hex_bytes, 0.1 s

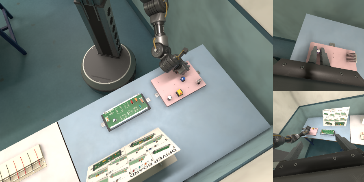R -443 425 587, 68 56 -47, -61 9 -79, 110. L 224 995 533, 59 74 33, 48 0 -88, 11. Camera 1037, -7 93 36, 100 7 0

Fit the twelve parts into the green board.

8008008008008008000008108027EF800800800FF6
